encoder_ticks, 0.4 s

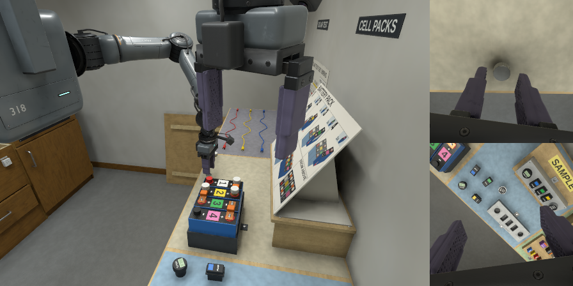R joints 133 12 -138 62 -78 55 -111, 604 -217 453, 2 6 -100, 85 -53 -1, 94. L joints 92 51 -124 105 -58 -7 -48, 426 306 43, 0 0 -100, -17 -99 0, 38. Torso joints 774. Base. Camera 621 -468 563, -19 87 -45, 98 20 -2
3563,2190,477,2748,1156,2675,788,94,3098,2627,632,3244,1391,1972,1506,38,774,0,0,2048

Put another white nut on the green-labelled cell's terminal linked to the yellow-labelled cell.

3565,2187,474,2744,1154,2680,784,94,3076,2623,640,3235,1399,1961,1494,38,772,0,0,2048
